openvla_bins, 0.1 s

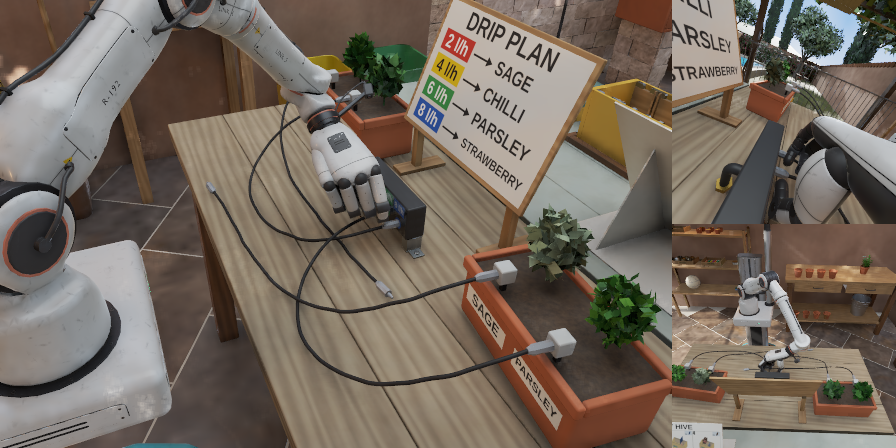R 77 -13 1098, 31 83 46, 28 38 -88, 12, tips 24 43 154, 25 91 156, 9 61 101, -14 59 87, -31 56 80. Base. Camera 683, 0 -81 -59

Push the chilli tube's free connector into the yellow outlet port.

128 127 128 128 128 128 23 128 128 128 128 128 128 128 128 128 128 128 128 128 128 128 128 128 128
